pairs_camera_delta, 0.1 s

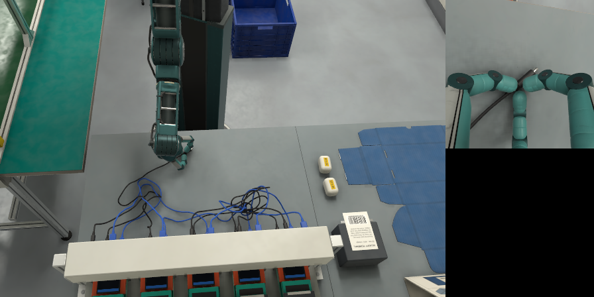R -131 17 1253, 39 21 90, 86 27 -44, 11, tips 0 -13 137, 12 7 137, -12 7 136. Base. Camera 1086, 4 -52 -85

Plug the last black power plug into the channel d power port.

position x=+0 y=-2 z=+4 rotation rx=+0.8 ry=+0.3 rz=-0.1 grip=-7 thumb thumb_x=+0 thumb_y=+1 thumb_z=+0 index index_x=-2 index_y=-1 index_z=+1 middle middle_x=+4 middle_y=-2 middle_z=+0 | base forward=+0 left=+0 turn_left=+0.0
